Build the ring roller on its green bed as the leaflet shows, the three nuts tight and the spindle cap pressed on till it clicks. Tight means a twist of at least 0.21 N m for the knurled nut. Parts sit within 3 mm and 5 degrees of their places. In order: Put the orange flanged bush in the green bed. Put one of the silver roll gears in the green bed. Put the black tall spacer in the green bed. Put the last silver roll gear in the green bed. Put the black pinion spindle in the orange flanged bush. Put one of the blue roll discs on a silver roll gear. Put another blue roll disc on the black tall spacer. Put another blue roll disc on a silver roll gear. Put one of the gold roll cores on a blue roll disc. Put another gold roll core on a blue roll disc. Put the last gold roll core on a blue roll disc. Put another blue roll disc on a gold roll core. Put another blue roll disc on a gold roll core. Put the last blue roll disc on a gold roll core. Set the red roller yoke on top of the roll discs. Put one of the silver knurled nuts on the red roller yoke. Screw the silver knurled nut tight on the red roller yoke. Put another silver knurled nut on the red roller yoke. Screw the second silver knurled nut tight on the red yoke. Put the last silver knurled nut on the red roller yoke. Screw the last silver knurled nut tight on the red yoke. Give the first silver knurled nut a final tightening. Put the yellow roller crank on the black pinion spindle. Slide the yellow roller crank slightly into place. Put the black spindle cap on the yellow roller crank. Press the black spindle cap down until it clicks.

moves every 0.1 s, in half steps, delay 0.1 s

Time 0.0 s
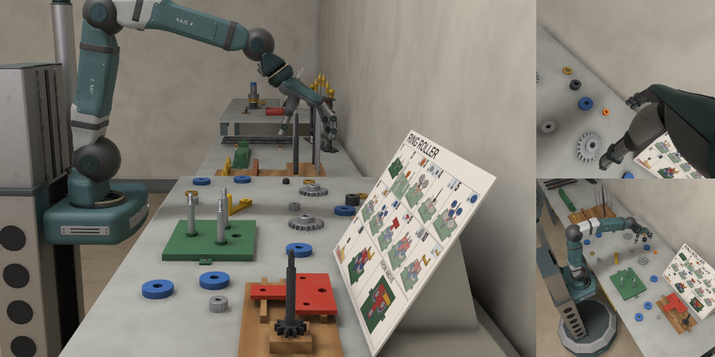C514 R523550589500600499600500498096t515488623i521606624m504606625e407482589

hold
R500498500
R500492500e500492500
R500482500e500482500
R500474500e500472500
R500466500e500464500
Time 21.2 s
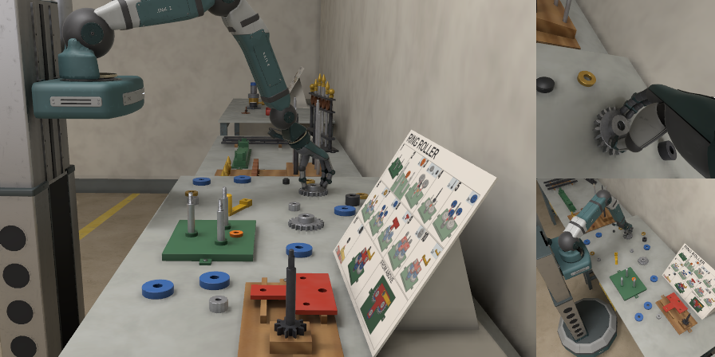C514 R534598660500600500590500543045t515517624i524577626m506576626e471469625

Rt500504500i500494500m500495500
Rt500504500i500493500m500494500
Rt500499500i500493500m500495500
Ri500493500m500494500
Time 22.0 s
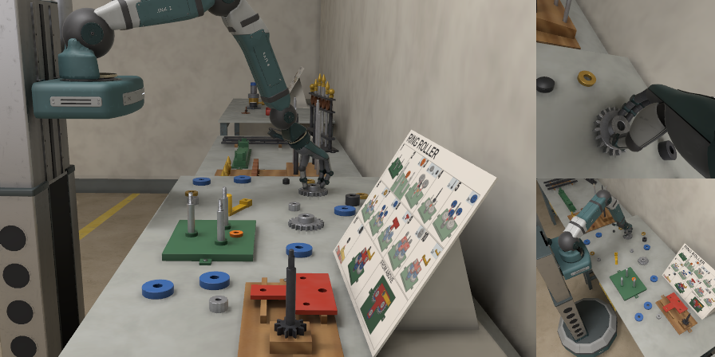C514 R534598660500600500590500543033t515520624i524568625m506568625e471469625

R498464492t502528492i498486496m500488495
R490444476502504499500t502526493m500487495
R476434451502506499500
R465444428500510500500
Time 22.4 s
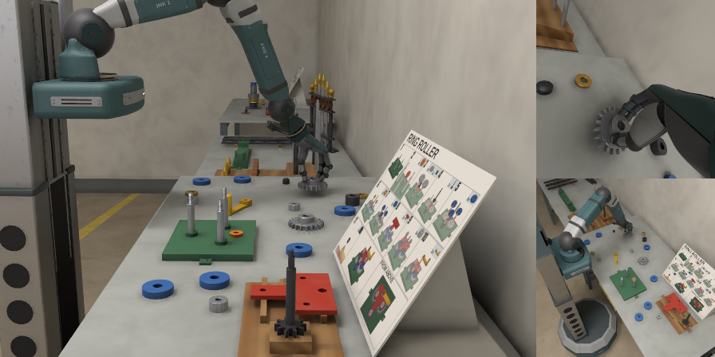C514 R533591656500600500591500541032t515521624i524568625m506568625e469463623

R458458413500512500500
R455468404500514500500
R453470400500516500500
R455470399498518501500
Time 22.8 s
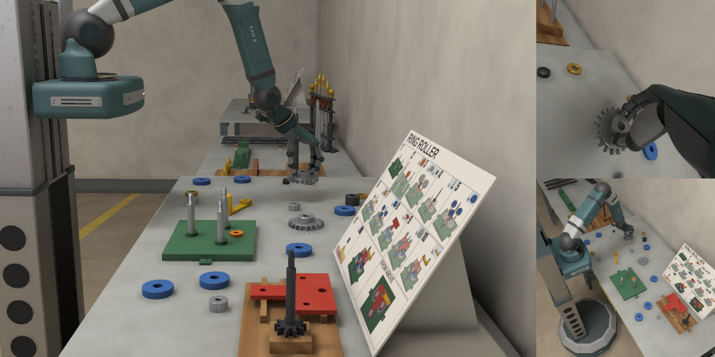C514 R524583639501600500594499533032t515521624i524568625m507568625e466450615

R455472399499518503500
R455472399498518501500
R453472400500520500500
R452470398500522500500
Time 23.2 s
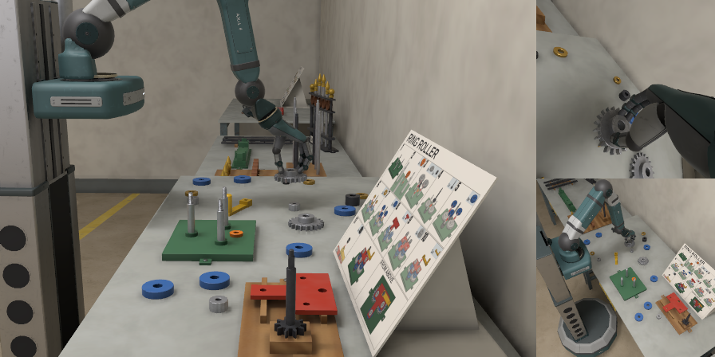C514 R515578619500600500598499521032t515521624i524568625m507568625e463442605

R452472398498522501500
R455472399498524501500
R455472399498524501500
R454470397498526501500
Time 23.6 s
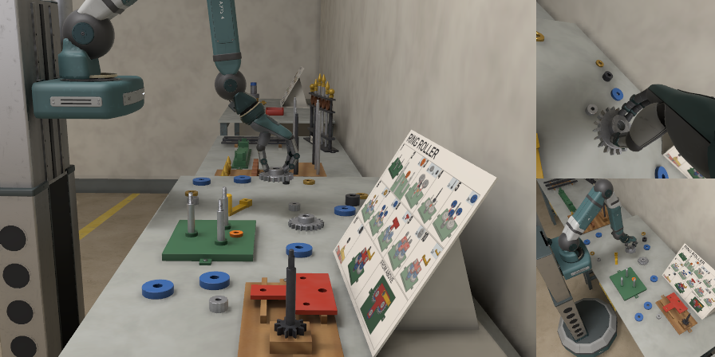C514 R505572599501600501600499504032t515521624i524568625m507568625e459434594

R454470397498528501500
R454472397500530500500
R454474397498530501500t503527492
R455476396498530501500
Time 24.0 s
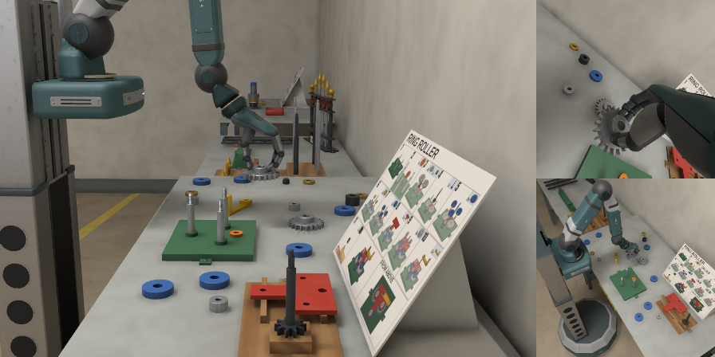C514 R495567579501600501599499485032t515521624i524568625m507568625e452428583

R460478392498532501500
R461484391498534501500
R455492392498534501500
R453500400498532501500
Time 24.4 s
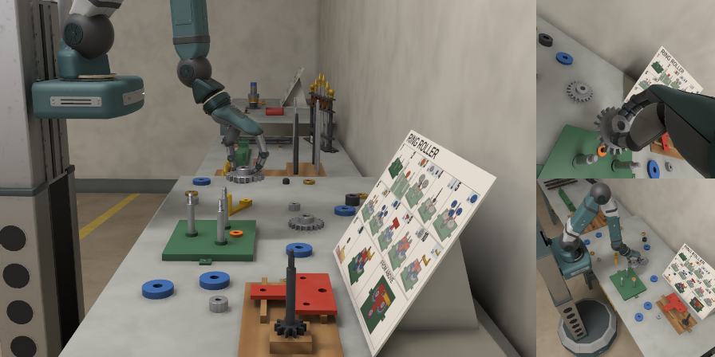C514 R487564559500600501593500463032t515521624i524568625m507568625e445424573

R452508410498528501500
R456514426498524501500
R466516441500520500500
R478512459500514500500
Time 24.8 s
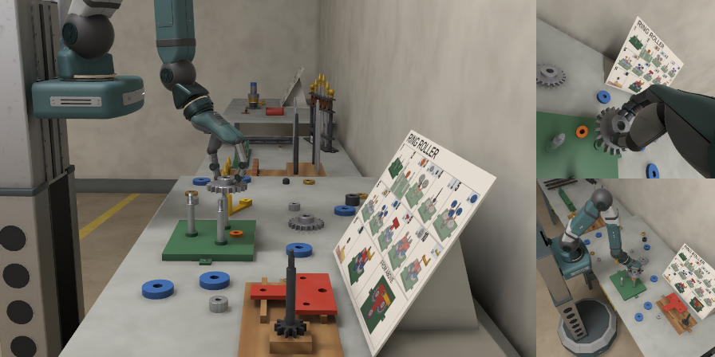C514 R478566543500600500584500446032t515521624i524568625m507568625e441426562

R490504478
hold
hold
Rt504527493
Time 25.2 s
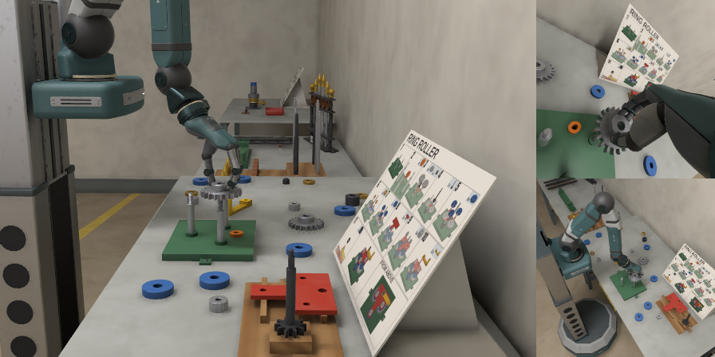C514 R476567539500600500582500442032t515521624i524568625m507568625e441427558

hold
R499498498
R499506498501500502500
R499518498
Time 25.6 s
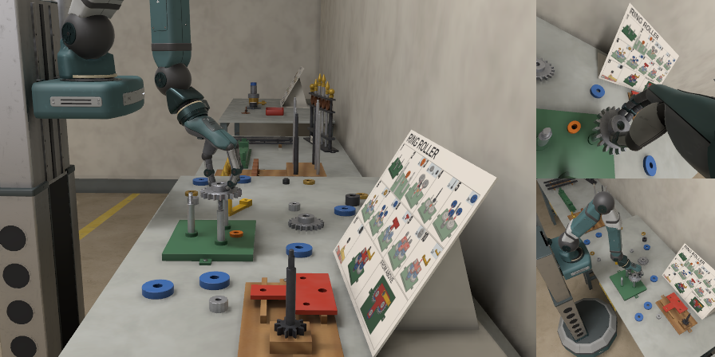C514 R476568539500600500582500442032t517521624i524568626m507568625e441427558

R500526500
R498532501
R498540501
R500546500
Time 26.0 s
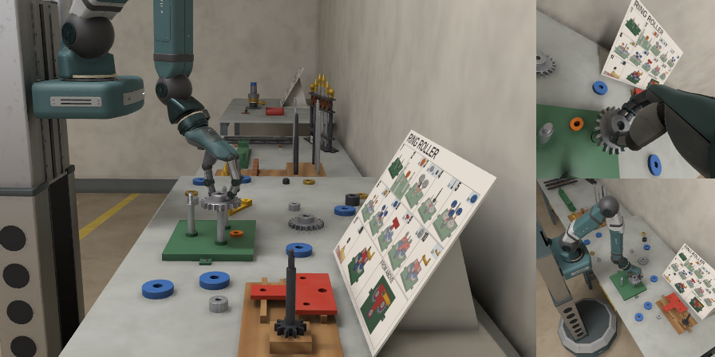C514 R476574539499600501582501442032t517521625i524568626m507568625e446432555

R500548500
R500548500
R500548500
R500546500
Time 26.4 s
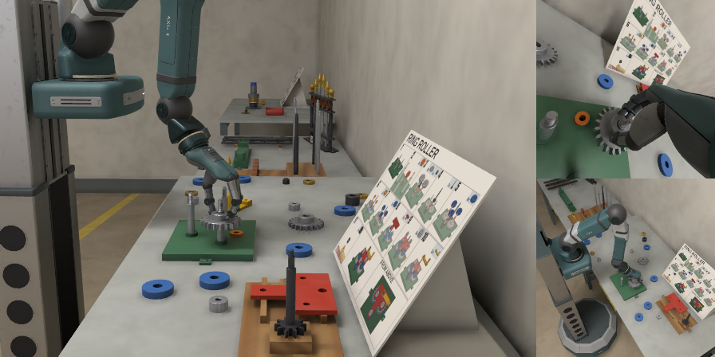C514 R476585538499600501582501442032t517521625i524568626m507568625e453442550

R500536500
R500522500
R500510500
hold
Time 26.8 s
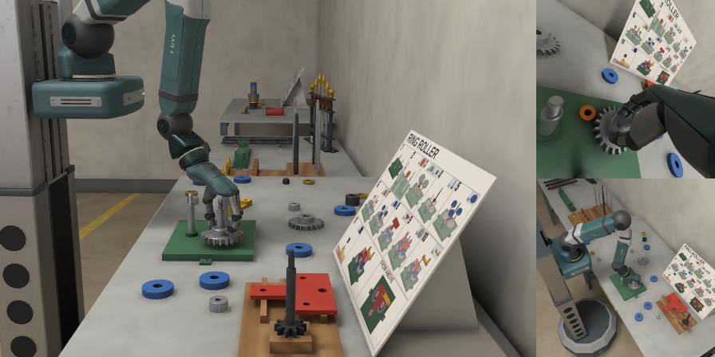C514 R476592538499600501582501442032t517521625i524568626m507568625e457451547

Rt501527492m499488496
hold
R500498500t501521495i499489497m500491497
Rt500507499i500496499m500497499
Rt500499500i500501500m501501500
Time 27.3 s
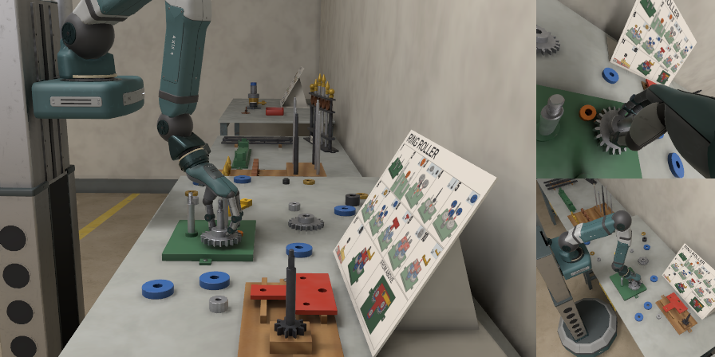C514 R476592538499600501582501442032t516521625i524568626m506568625e458451547

Rt500497500i499503500m500503500
Rt501496500i499505500m500505500
Rt500489499i500515499m500514499
Rt499491500i500512500m500512500
Rt499495500i500508500m500508500
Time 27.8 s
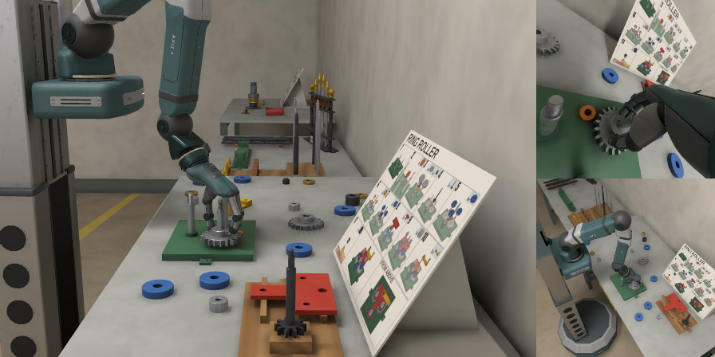C514 R476592538500600500582501442044t517515625i524575626m506575625e457451547

Rt499500500m500502500
hold
R500496500
R500474500
R498448501t500501500
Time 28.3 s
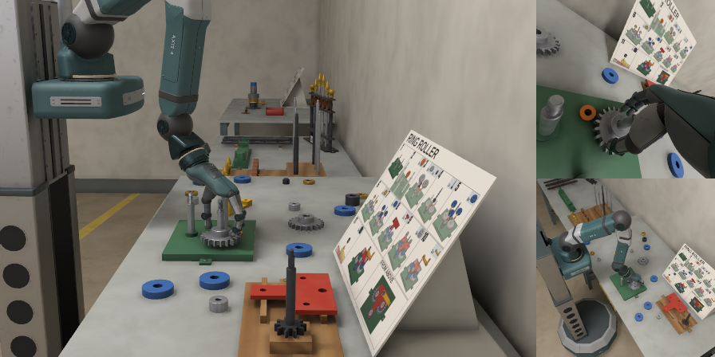C514 R476592538500600501582501442057t515511624i524583626m506582625e457451547

R498422501
R502408503500498500500
R517408518500492500500
R534424538500484500500
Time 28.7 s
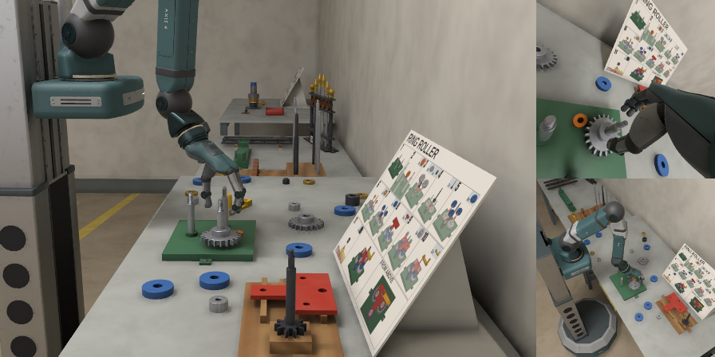C514 R476577539500600500582500443056t516511624i524583626m506582625e449436553

R556460560500476500500
R570494575500470500500
R576516583500470500500
R576520585502470499500
